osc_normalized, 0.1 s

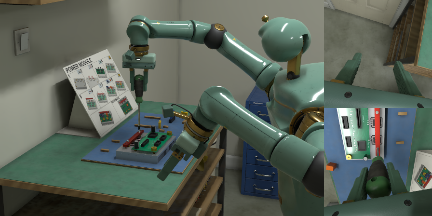R 630 -286 225, 1 -2 -100, 100 -8 1, 33. L 516 348 182, 54 -11 -83, -21 -98 -1, 60. Camera 491 1568 702, 3 -96 -29, -100 -3 1

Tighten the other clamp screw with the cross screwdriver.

[-0.004, -0.001, -0.012, 0.001, 0.000, 0.171, 0.64, 0.000, 0.000, 0.000, 0.000, 0.000, 0.000, -0.10]
